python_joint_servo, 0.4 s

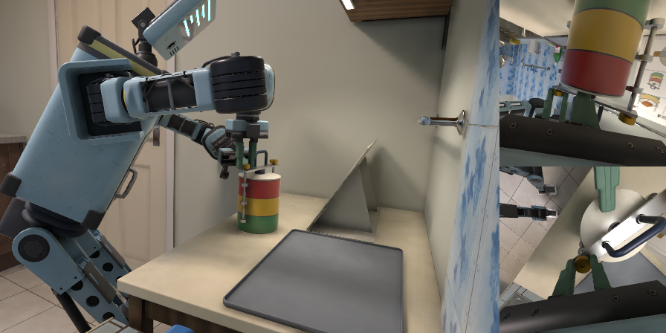R joints 125 47 -89 127 100 -93 154, 391 -179 203, -1 0 -100, 96 27 -1, 25. L joints 94 34 -89 121 -151 16 -141, 421 -86 177, 22 -95 -23, 97 23 0, 0. Torso joints 403. Base. Camera 192 -1082 346, 23 96 -16, 97 -22 4
right.servo_j([2.187, 0.823, -1.545, 2.209, 1.740, -1.620, 2.687])
right.gripper.move(0.025)
left.servo_j([1.633, 0.601, -1.559, 2.119, -2.637, 0.282, -2.459])
left.gripper.move(0.000)
torso.move(0.403)
base.move(0.000, 0.000, 0.000)

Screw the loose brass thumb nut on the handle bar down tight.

right.servo_j([2.170, 0.819, -1.526, 2.205, 1.731, -1.636, 2.218])
right.gripper.move(0.040)
left.servo_j([1.641, 0.597, -1.577, 2.109, -2.627, 0.294, -2.459])
